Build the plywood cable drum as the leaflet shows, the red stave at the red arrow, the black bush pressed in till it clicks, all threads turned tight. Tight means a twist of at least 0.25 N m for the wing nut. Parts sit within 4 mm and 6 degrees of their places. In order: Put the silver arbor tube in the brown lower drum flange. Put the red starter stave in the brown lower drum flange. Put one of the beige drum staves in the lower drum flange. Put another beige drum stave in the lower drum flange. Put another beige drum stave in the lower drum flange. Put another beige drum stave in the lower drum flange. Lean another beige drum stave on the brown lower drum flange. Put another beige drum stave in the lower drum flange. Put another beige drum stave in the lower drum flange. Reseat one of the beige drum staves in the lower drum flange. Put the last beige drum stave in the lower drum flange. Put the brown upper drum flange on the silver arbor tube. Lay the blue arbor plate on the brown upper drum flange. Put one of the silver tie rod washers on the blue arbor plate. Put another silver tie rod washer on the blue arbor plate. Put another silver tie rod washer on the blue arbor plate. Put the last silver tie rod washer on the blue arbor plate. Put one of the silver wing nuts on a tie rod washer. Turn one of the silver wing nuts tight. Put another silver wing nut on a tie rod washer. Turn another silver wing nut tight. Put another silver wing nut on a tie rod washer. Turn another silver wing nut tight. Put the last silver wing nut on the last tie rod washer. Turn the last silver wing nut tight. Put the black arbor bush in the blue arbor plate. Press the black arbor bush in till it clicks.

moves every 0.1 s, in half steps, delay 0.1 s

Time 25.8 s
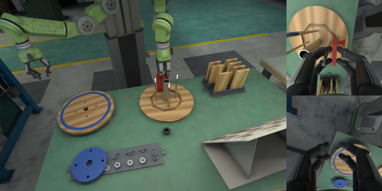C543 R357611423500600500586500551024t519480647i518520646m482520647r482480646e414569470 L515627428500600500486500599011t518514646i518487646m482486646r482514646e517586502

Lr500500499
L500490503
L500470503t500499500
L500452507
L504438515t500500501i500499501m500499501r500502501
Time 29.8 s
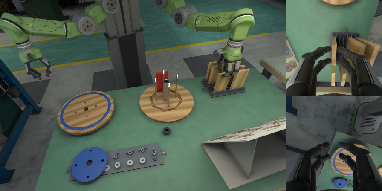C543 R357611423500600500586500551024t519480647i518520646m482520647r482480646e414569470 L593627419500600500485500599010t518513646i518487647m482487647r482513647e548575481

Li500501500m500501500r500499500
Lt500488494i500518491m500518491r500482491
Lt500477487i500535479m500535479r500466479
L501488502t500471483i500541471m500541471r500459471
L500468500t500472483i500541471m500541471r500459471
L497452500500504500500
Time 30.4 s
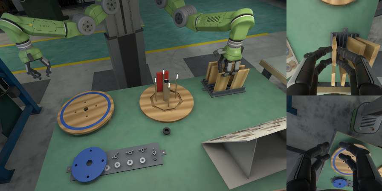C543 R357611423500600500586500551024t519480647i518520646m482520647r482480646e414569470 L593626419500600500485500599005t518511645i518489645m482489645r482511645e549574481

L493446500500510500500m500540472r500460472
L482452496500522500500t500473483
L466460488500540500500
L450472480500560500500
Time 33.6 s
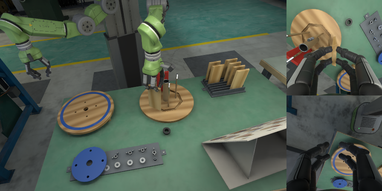C543 R357611423500600500586500551024t519480647i518520646m482520647r482480646e414570470 L502617388500600500442500419005t518510645i518489645m482489645r482510645e511555466

L510504517500502500500
L506502508
L502500503
hold
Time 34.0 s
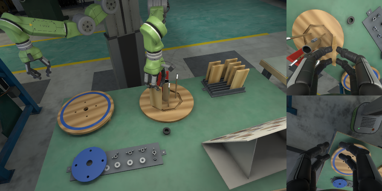C543 R357611423500600500586500551024t519480647i518520646m482520647r482480646e414570470 L503618391500600500440500420005t518510645i518489645m482489645r482510645e512556468

hold
hold
hold
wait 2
L506510511
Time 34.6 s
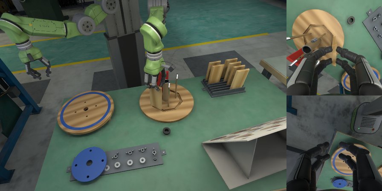C543 R357611423500600500586500551024t519480647i518520646m482520647r482480646e414570470 L503618391500600500440500420005t518510645i518489645m482489645r482510645e512556468

L510524517499500498500
L512530519
L509526516
L506524511
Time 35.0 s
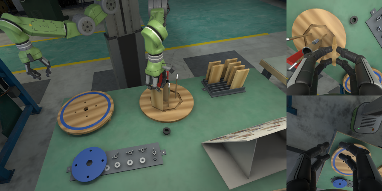C543 R357611423500600500586500551024t519480647i518520646m482520647r482480646e414570470 L505623394500600500440500420005t518510645i518489645m482489645r482510645e513560471

L504524505
L501514502
hold
hold
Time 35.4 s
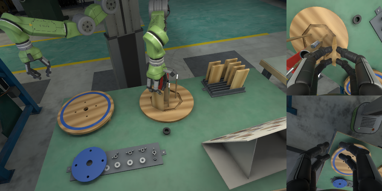C543 R357611423500600500586500551024t519480647i518520646m482520647r482480646e414570470 L505627394500600500440500420005t518510645i518489645m482489645r482510645e513561471

hold
L501502504t500485493i500523488m500523489r500477489
Lt500501500i500501500m500501500r500499500
Li500499500m500499500r500501500
Lt500501500i500499500m500499500r500501500
Lt500501499i500499499m500499499r500501499
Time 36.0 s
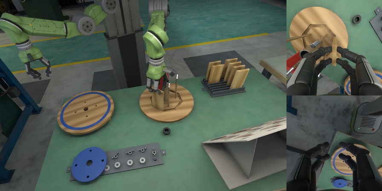C543 R357611423500600500586500551024t519480647i518520646m482520647r482480646e414570470 L505627394500600500440500420009t518513645i518487646m482487646r482513646e513561471

hold
L501488502
L501468502
L501452502500496500500
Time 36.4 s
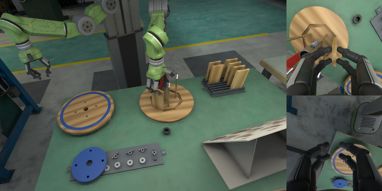C543 R357611423500600500586500551024t519480647i518520646m482520647r482480646e414570470 L505626394500600500440500420011t518514645i518486645m482486645r482514645e513560471

L501446502500486500500t500500501i500499501m500499501r500501501
L509450506500470500500t500501501i500498501m500498501r500502501
L525454513500448500500t500502502i500498501m500498501r500502501
L540464523500432500500t500502501
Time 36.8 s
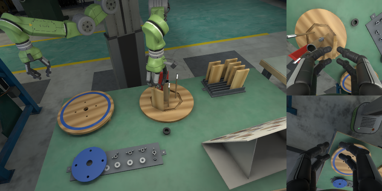C543 R357611423500600500586500551024t519480647i518520646m482520647r482480646e414570470 L507615395500600500453500412012t518514645i518485646m482485646r482515646e514557472

L550476530500422500500i500499500r500501500
L558488534501420502500t500501500m500499500r500501500
L564494534501420502500i500499500
L564498534502420499500
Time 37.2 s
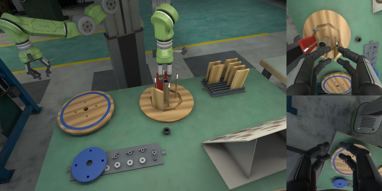C543 R357611423500600500586500551024t519480647i518520646m482520647r482480646e414570470 L517611400500600499507499400015t518516646i518484646m482484646r482516646e518560478

L564500534502418499500
L563502533502418499500
L565502533500420500500
L565504533500420500500
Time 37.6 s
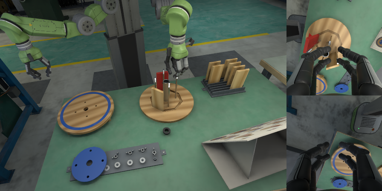C543 R357611423500600500586500551024t519480647i518520646m482520647r482480646e414570470 L531611406500600500562499422016t518516646i518484646m482484646r482516646e523564483

L564506534501420502500
L565508536503420500500
L564508534502420499500
L564510534502420499500
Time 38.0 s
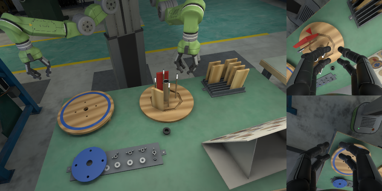C543 R357611423500600500586500551024t519480647i518520646m482520647r482480646e414570470 L544612413500600500595500469016t518516646i518484646m482484646r482516646e527569487

L564510534500420500500
L564510534500420500500
L565510536500420500500
L565510536502420499500
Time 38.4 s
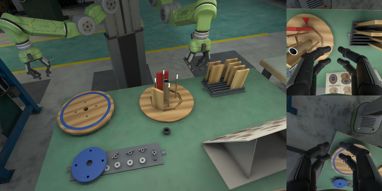C543 R357611423500600500586500551024t519480647i518520646m482520647r482480646e414570470 L558615420500600500596500528016t518516646i518484646m482484646r482516646e532573490

L562510536502420499500
L561508534500420500500
L564508534500422500500
L564510534500422500500
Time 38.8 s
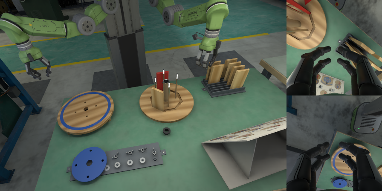C543 R357611423500600500586500551024t519480647i518520646m482520647r482480646e414570470 L571617427499600500565501576016t518516646i518484646m482484646r482516646e536576492

L564510534502420499500
L558510534502424499500
L553508530499432498500
L544506525499446498500
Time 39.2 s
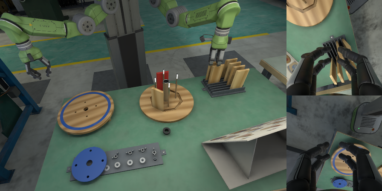C543 R357611423500600500586500551024t519480647i518520646m482520647r482480646e414570470 L584619433499600500514500599016t518516646i518484646m482484646r482516646e541579493

L532504519500458500500
L520502513502472499500
L512500509502486499500
L504500505500494500500
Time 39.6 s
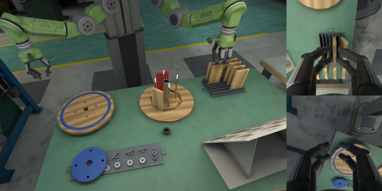C543 R357611423500600500586500551024t519480647i518520646m482520647r482480646e414570470 L590620437500600500486499599016t518516646i518484646m482484646r482516646e543580493

hold
hold
hold
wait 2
L500514503499502498500
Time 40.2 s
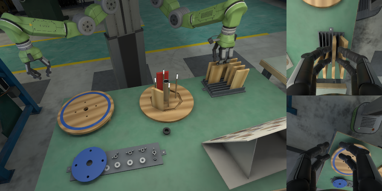C543 R357611423500600500586500551024t519480647i518520646m482520647r482480646e414570470 L590620437499600500485500599016t518516646i518484646m482484646r482516646e544580493

L500528503
L498532501
L500526500
L500516503
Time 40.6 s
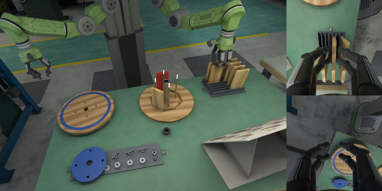C543 R357611423500600500586500551024t519480647i518520646m482520647r482480646e414570470 L590626437500600500486500599016t518516646i518484646m482484646r482516646e543583494

L500506503
hold
hold
Lt500498500i500502500m500502500r500498500
Lt500496500i500504500m500504500r500496500
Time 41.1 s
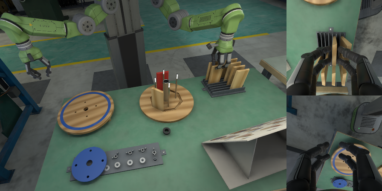C543 R357611423500600500586500551024t519480647i518520646m482520647r482480646e414570470 L590627437500600500486500599016t518516646i518484646m482484646r482516646e543583494

Lt500496500m500504500r500496500
Lt500496500i500504500m500504500r500495500
Lt500495498i500508497m500508497r500492497
Lt500482491i500526486m500526486r500474486
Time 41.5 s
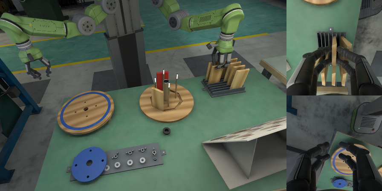C543 R357611423500600500586500551024t519480647i518520646m482520647r482480646e414570470 L590627437500600500486500599009t518512647i518487647m482487647r482512647e543583494

L500496503t500472483i500540473m500540473r500461473
L500478503t500472483i500539473m500539473r500461473
L498460501500502500500t500473483i500538474
L496448498500506500500m500538474
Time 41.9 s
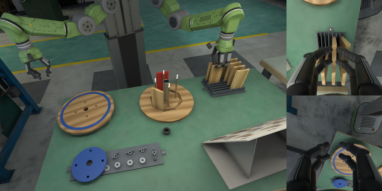C543 R357611423500600500586500551024t519480647i518520646m482520647r482480646e414570470 L590624437500600500486500599005t518510645i518489645m482489645r482511645e543582494

L490446493500514500500
L476456481500532500500t500473483i500539473m500539473r500461473
L460470467500552500500
L447482457500568500500t500472483i500540472m500539472r500461472
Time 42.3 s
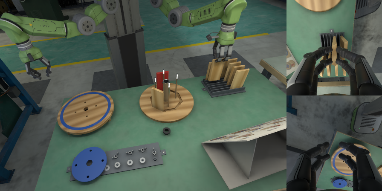C543 R357611423500600500586500551024t519480647i518520646m482520647r482480646e414570470 L587615434500600500503500600005t518510645i518489645m482489645r482510645e542577492

L441490452500576500500
L439496449500580500500
L439498449500582500500
L439498449500582500500
